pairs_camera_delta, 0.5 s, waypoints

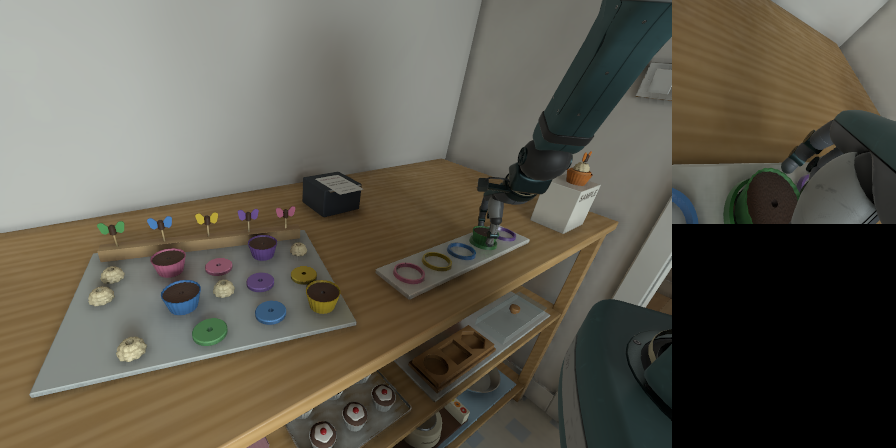R 345 17 774, -7 88 47, 16 -45 88, 46, tips 16 5 125, 16 88 125, 6 43 71. Base. Camera 1213, 7 -88 -47

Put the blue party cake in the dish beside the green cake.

position x=-27 y=-33 z=-29 grip=+1 index index_x=+0 index_y=+1 index_z=+0 middle middle_x=+0 middle_y=+0 middle_z=+2 | base forward=+0 left=+0 turn_left=+0.0
